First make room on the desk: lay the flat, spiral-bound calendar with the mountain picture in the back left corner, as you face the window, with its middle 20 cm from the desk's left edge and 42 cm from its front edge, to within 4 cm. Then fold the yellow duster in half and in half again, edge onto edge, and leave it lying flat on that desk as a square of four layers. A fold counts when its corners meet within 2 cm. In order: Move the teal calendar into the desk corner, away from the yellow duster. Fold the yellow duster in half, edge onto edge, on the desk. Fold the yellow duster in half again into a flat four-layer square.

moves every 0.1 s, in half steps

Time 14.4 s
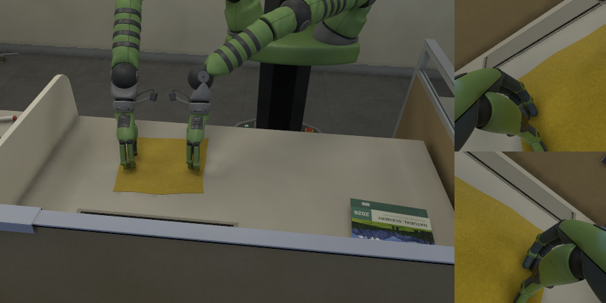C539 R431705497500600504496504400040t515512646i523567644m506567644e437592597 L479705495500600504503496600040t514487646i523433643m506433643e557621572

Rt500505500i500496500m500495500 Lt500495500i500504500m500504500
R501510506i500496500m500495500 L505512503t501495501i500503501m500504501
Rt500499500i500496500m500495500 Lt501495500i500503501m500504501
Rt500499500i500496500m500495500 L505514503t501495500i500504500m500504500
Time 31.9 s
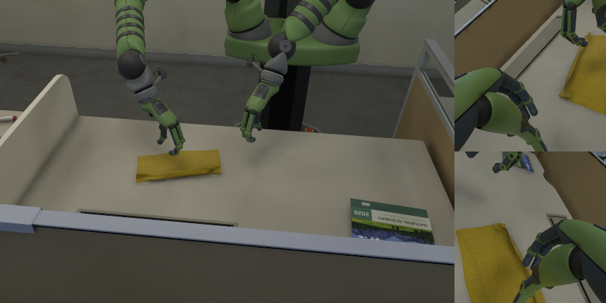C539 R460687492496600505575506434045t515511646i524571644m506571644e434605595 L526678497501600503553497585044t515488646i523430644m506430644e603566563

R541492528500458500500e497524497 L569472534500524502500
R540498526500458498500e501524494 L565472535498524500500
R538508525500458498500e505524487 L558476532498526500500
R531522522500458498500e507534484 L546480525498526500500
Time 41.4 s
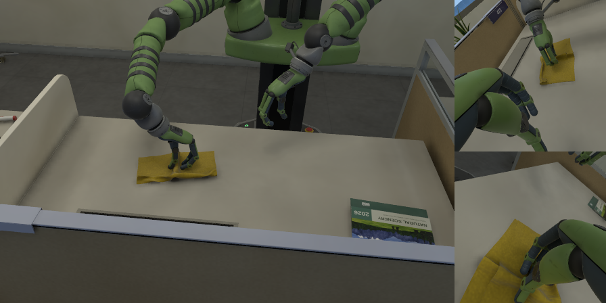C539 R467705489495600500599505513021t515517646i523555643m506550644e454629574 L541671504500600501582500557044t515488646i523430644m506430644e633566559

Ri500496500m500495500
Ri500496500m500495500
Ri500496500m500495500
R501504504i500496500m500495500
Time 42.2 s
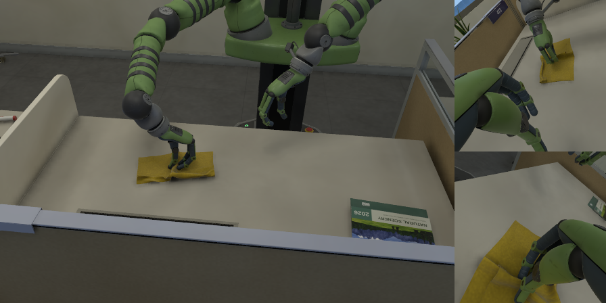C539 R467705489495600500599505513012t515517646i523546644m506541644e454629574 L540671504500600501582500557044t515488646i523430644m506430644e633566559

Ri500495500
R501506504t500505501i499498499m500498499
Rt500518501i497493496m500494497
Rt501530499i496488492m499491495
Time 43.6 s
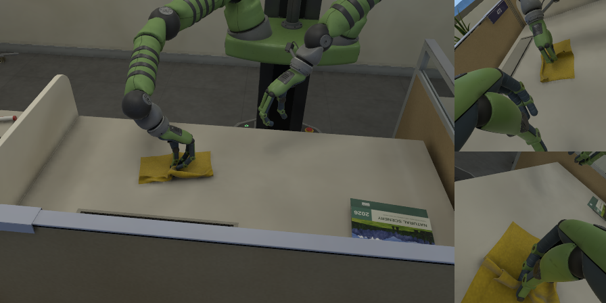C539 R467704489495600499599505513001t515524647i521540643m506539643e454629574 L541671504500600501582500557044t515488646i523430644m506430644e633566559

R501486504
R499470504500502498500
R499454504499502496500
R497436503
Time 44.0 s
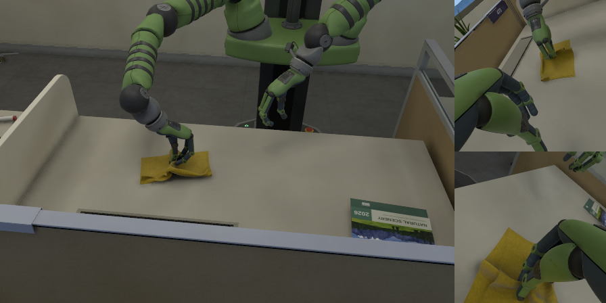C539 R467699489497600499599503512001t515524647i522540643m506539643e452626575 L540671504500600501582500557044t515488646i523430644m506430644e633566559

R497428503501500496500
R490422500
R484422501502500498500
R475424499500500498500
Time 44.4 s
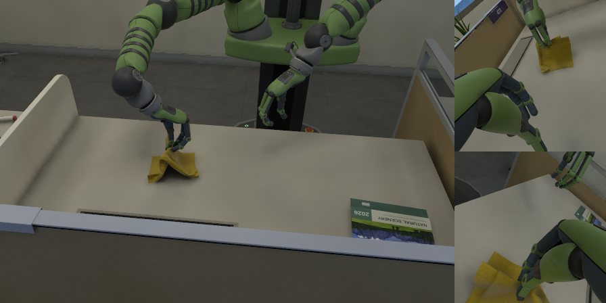C539 R464685489498600500599502512001t515524647i522540643m506539643e452620575 L540671504500600501582500557044t515488646i523430644m506430644e633566559

R471428500499500496500
R471436500
R475446499502500498500
R480460500
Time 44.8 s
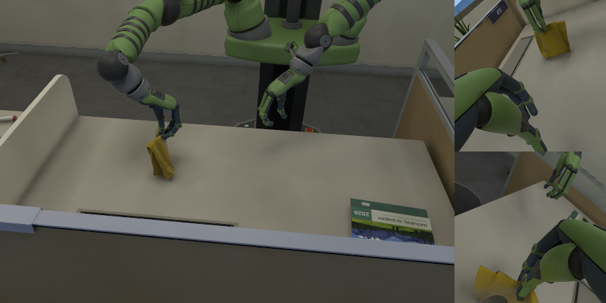C539 R459674489501600500599499512001t515524647i522540643m506539643e455616573 L540671504500600501582500557044t515488646i523430644m506430644e633566559

R488470501
hold
hold
hold
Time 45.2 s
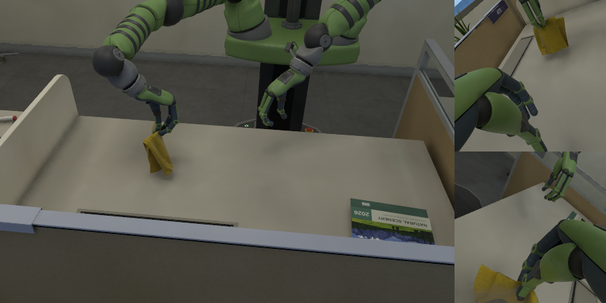C539 R457672488501600500599499512001t515524647i522540643m506539643e458615571 L540671504500600501582500557044t515488646i523430644m506430644e633566559

R501498504
hold
hold
hold
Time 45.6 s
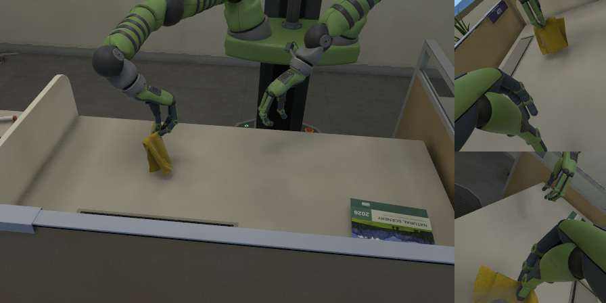C539 R457672488501600501599499512001t515524647i522540643m506539643e458615571 L540671504500600501582500557044t515488646i523430644m506430644e633566559

hold
hold
hold
hold
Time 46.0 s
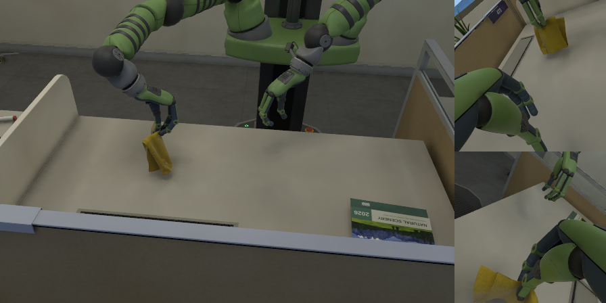C539 R457672488501600501599499512001t515524647i522540643m506539643e458615571 L540671504500600501582500557044t515488646i523430644m506430644e633566559

hold
hold
hold
hold
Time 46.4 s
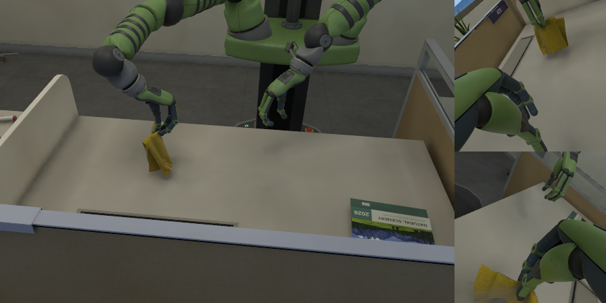C539 R457672488501600501599499512001t515524647i522540643m506539643e458615571 L540671504500600501582500557044t515488646i523430644m506430644e633566559

hold
hold
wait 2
R505498503
R513506503498500502500
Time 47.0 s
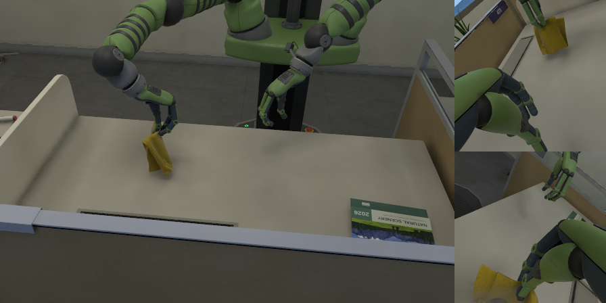C539 R457672488501600501599499512001t515524647i522540643m506539643e458615571 L540672504500600501582500557044t515488646i523430644m506430644e633566559

R526518505499500504500
R541534508499500506500
R553544507498500509500e472504520
R561548509498500509500e475506518
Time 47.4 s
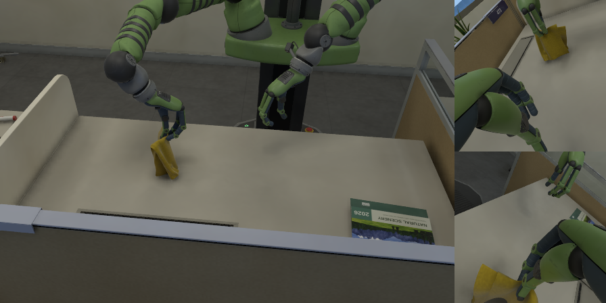C539 R463677489497600500599503513001t515524647i522540643m506539643e453614575 L540672504500600501582500557044t515488646i523430644m506430644e633566559

R565546508498500509500e484506512
R568546510498500509500e491502506
R568544510498500511500e497502503
R568544512498500511500e500508498
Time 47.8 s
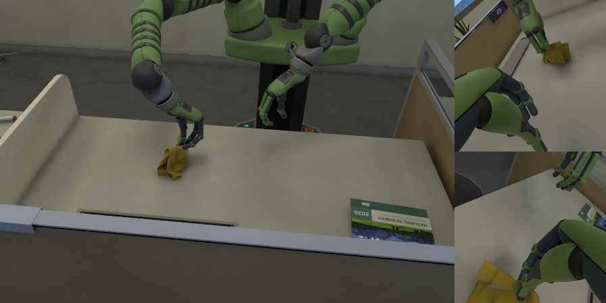C539 R475687490490600499599510512001t515524647i522540643m506539643e450614577 L540671504500600501582500557044t515488646i523430644m506430644e633566559

R570544510498500511500e505506497
R570544510498500509500
R568540510498500509500
R561536509498500509500
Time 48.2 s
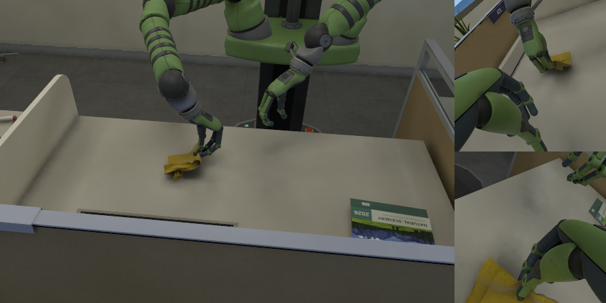C539 R485694492484599498598516512001t515524647i522540643m506539643e451615576 L540671504500600501582500557044t515488646i523430644m506430644e633566559

R553528507499500506500
R542520505499500506500
R532512505
R517506504
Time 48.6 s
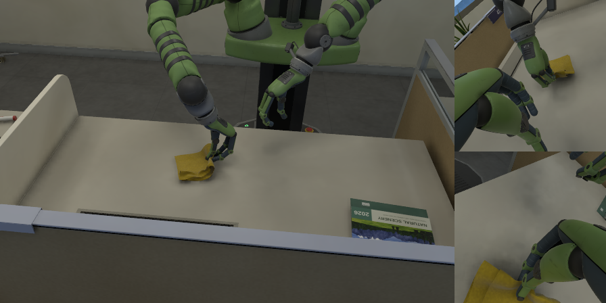C539 R495700493480598497597520512001t515524647i522540643m506539643e454615574 L540672504500600501582500557044t515488646i523430644m506430644e633566559

hold
hold
hold
Rt502530497i496484491m500492495
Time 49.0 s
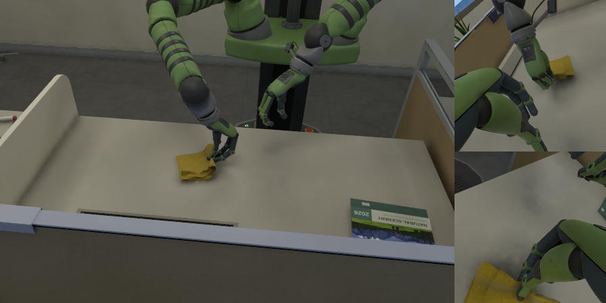C539 R495700493480598497597520512001t515524647i522540643m506539643e454615574 L541672504500600501582500557044t515488646i523430644m506430644e633566559

Rt501518499i499496496m500503499
Rt500495501i502520501m500518501
Rt500479498i503534501m499532501
Rt500472497i501530500m499535500
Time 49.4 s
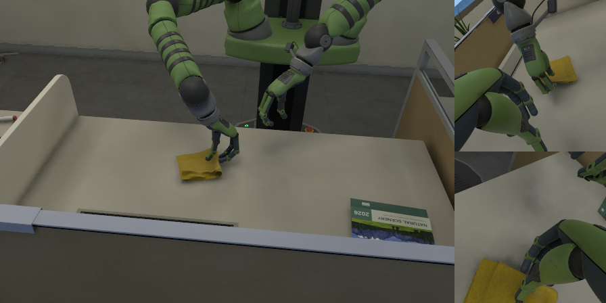C539 R495700493480598497597520512037t515513647i524566644m506564644e454615574 L541671504500600501582500557044t515488646i523430644m506430644e633566559

Rt500482498i499521500m500522500
Rt500494499i499509500
hold
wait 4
R502494502
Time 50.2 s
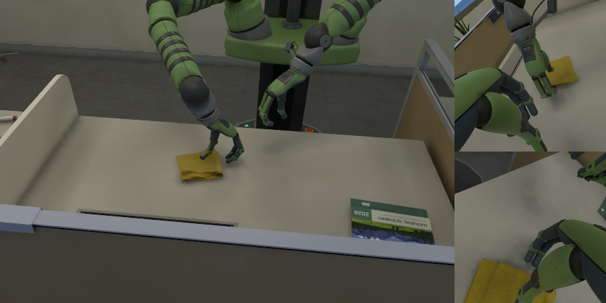C539 R495700493480598497597520512062t515502645i523580644m506579644e454615574 L541672504500600501582500557044t515488646i523430644m506430644e633566559

R507482503500500498500
R509466502499502494500
R507448496497504488500
R501440485499506484500
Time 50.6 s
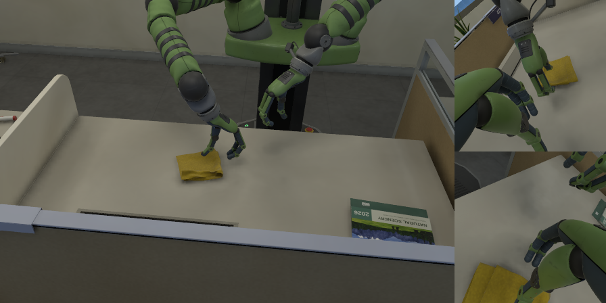C539 R496696493482598497598518512062t515502645i523580644m506579644e453613575 L541672504500600501582500557044t515488646i523430644m506430644e633566559

R479454468499506484500
R459476454499504484500
R451494451499504484500
R456500456499504486500
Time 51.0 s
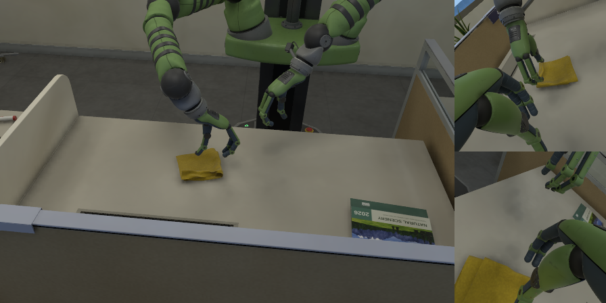C539 R491690485494600497599506508062t515502645i523580644m506579644e455616573 L541672504500600501582500557044t515488646i523430644m506430644e633566559

R467500468498504490500
R477500478499502494500
R487500488
hold
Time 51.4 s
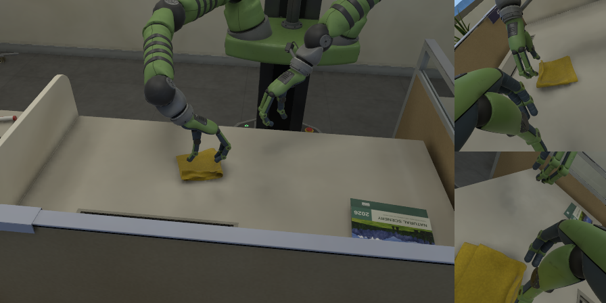C539 R486690480499600496600501506062t515502645i523580644m506579644e459621570 L540671504500600501582500557044t515488646i523430644m506430644e633566559

hold
hold
R493506495498500498500t500497500i500503500m500503500
R485516487496498499500t500495499i500505500m500505500
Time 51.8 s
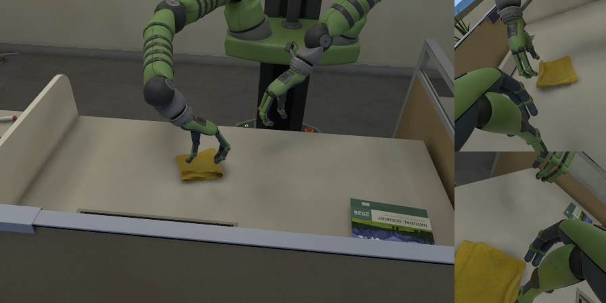C539 R486691479499600496600501506065t515500645i523581644m506581644e460621570 L540671504500600500582500557044t515488646i523430644m506430644e633566559

R486526485493496497500i500504500
R494528491
R500528502496496499500
R500524510
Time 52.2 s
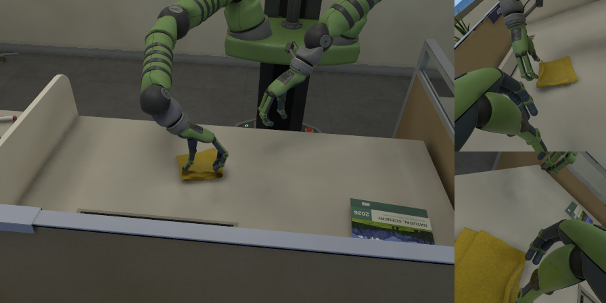C539 R484696477501600493600500509071t515498644i523584644m506584644e462625568 L540672504500600501582500557044t515488646i523430644m506430644e633566559

R501524516
R500524518e482518512
R500524518
R501522514
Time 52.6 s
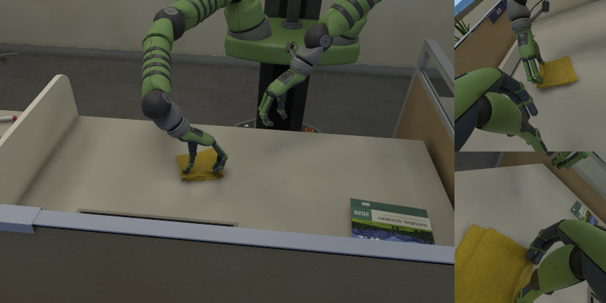C539 R484701480501600492600500509071t515498644i523584644m506584644e458628571 L540672504500600501582500557044t515488646i523430644m506430644e633566559

R500518508
R503514505
R501508504
hold
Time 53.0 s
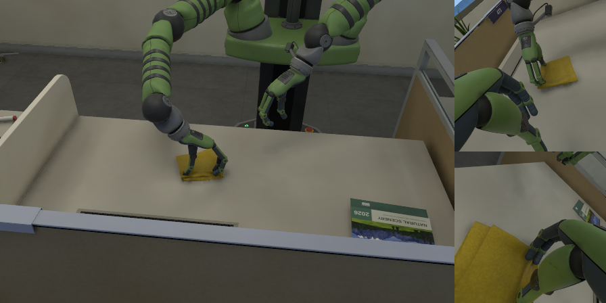C539 R484704481501600492600500509071t515497644i523584644m506584644e457629571 L541671504500600501582500557044t515488646i523430644m506430644e633566559

hold
hold
R502478502502500500500
R502452502502502500500
R497418505502512500500
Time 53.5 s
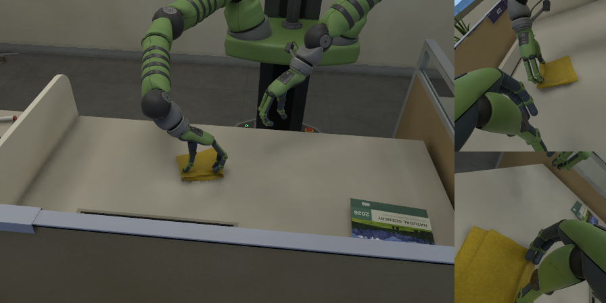C539 R484699481501600493600500508071t515497644i523584644m506584644e457627571 L540672504500600501582500557044t515488646i523430644m506430644e633566559

R488396511502522500500
R461398527504532499500
R436416543503538497500e426442565
R414440555503540497500e419454579
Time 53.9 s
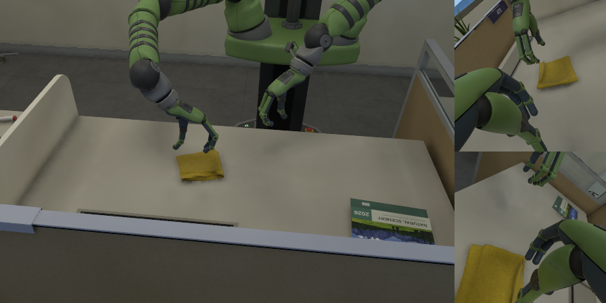C539 R475682486500600495599499488072t515497644i523584644m506584644e447615580 L540672504500600501582500557044t515488646i523430644m506430644e633566559

R405454561503540497500e422460586
R401460562504542499500e432458584
R403462562504542499500e441458586
R414466555504542499500
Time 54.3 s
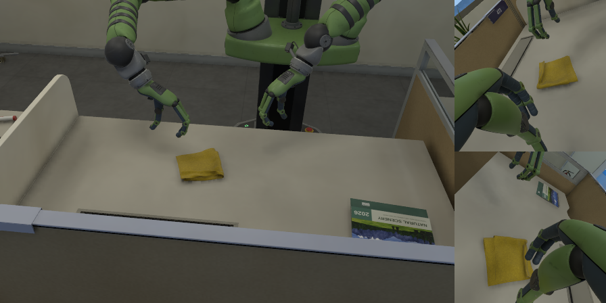C539 R459676496500600497594499465072t515497644i523584644m506584644e433606596 L540671504500600501582500557044t515488646i523430644m506430644e633566559

R427472549504540499500
R444478537504534499500
R459484527504526499500
R479490517
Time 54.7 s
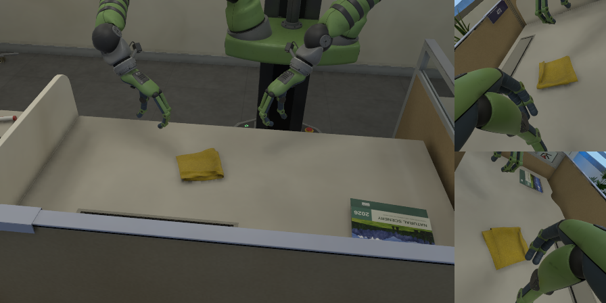C539 R447671503500600500583500444072t515497644i523584644m506584644e428600607 L540671504500600501582500557044t515488646i523430644m506430644e633566559

R491494508
hold
R502496502500500500500
hold
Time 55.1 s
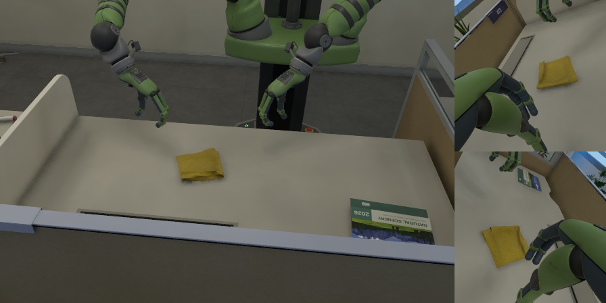C539 R446671504500600500582500443072t515497644i523584644m506584644e428599608 L540672504500600501582500557044t515488646i523430644m506430644e633566559

hold
R502498502
hold
hold
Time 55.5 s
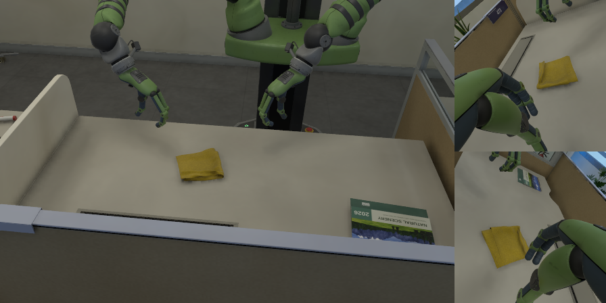C539 R446671504500600500582500443072t515497644i523584644m506584644e428599608 L540672504500600501582500557044t515488646i523430644m506430644e633566559

done
